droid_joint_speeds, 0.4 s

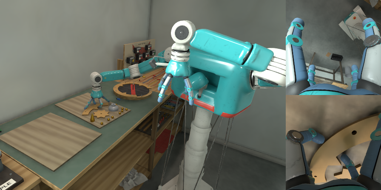R joints 18 55 -6 67 -124 89 79, 411 -602 863, 0 1 -100, -2 100 1, 47, tips 0 -30 111, 96 0 108, 0 30 111, -92 0 112. L joints 102 42 -68 79 -74 104 -28, 484 124 1242, 0 0 -100, 0 -100 0, 126, tips 0 73 123, 73 0 123, 0 -73 123, -73 0 123. Torso joints 540. Base. Camera 987 507 1504, -62 -68 -40, -76 65 7

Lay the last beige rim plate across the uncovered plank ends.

[-0.01, -0.01, 0.00, -0.01, 0.00, -0.03, 0.00, 0.63, 0.000, 0.000, 0.000, 0.000, 0.000, 0.000, 0.000, 0.000, 0.000, -0.004, 0.000, -0.003, 0.00, 0.00, 0.00, 0.00, 0.00, 0.00, 0.00, 0.00, 0.000, 0.000, 0.000, 0.000, 0.000, 0.000, 0.000, 0.000, 0.000, 0.000, 0.000, 0.000, 0.000, 0.000, 0.000, 0.000]
